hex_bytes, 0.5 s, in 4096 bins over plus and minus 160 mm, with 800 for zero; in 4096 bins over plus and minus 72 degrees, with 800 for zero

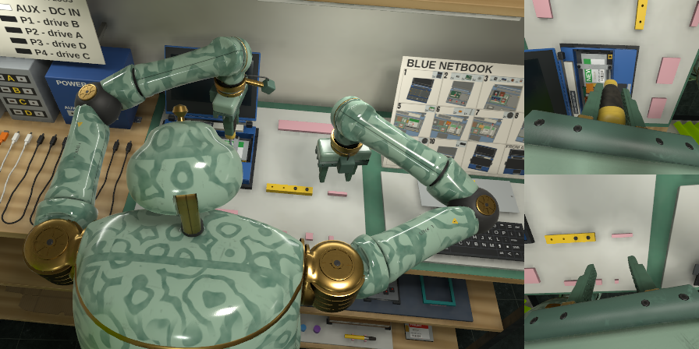R 200 871 650, -1 100 6, 100 1 9, 52. L -47 826 765, 0 100 1, -28 1 -96, 29. Base. Camera 1842, 3 80 60, 100 -3 0

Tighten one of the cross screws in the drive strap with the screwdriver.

80080080080080080087E7B180A8018077FBE5FFF3800800800
